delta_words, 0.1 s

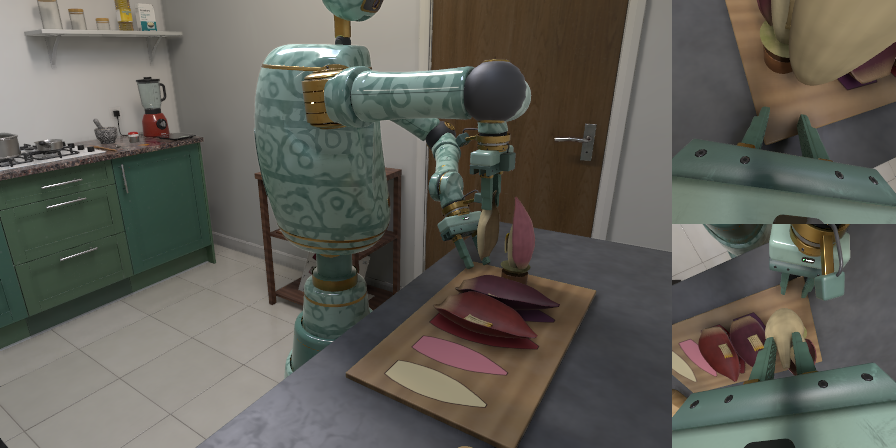R 333 318 998, 3 100 -2, 69 0 73, 24. L 329 486 1051, 27 76 -59, -91 0 -41, 40. Base. Camera 512, -1 34 94, 100 4 0

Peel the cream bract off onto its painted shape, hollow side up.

R left 20 up 18 near 7 tipaway 1 cw 3 tipleft 1 close 2 L down 4 tipleft 1 B500500500
